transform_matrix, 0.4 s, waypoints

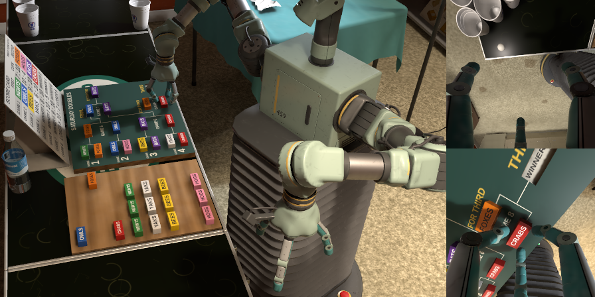R 117 -592 742, 4 1 -100, -91 42 -3, 44, tips 0 -30 147, 26 15 146, -25 15 146. L 496 363 1044, 0 0 -100, 0 -100 0, 142, tips 0 82 147, 71 -41 147, -71 -41 147. Base. Camera 1122 836 1928, -52 -57 -63, -76 65 5
right matrix: -0.421 -0.906 0.039 0.117 -0.907 0.422 0.006 -0.592 -0.022 -0.033 -0.999 0.742; gripper: 0.044; thumb: 0.000 -0.030 0.147; index: 0.026 0.015 0.146; middle: -0.025 0.015 0.146
left matrix: 1.000 0.001 -0.002 0.496 0.001 -1.000 0.002 0.363 -0.002 -0.002 -1.000 1.044; gripper: 0.142; thumb: 0.000 0.082 0.147; index: 0.071 -0.041 0.147; middle: -0.071 -0.041 0.147
base: 0.000 0.000 0.000

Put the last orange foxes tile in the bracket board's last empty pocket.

right matrix: -0.421 -0.907 0.031 0.249 -0.907 0.421 0.002 -0.526 -0.015 -0.027 -1.000 0.765; gripper: 0.045; thumb: 0.000 -0.031 0.147; middle: -0.026 0.015 0.147
left matrix: 1.000 0.001 -0.001 0.496 0.001 -1.000 0.001 0.364 -0.001 -0.001 -1.000 1.044
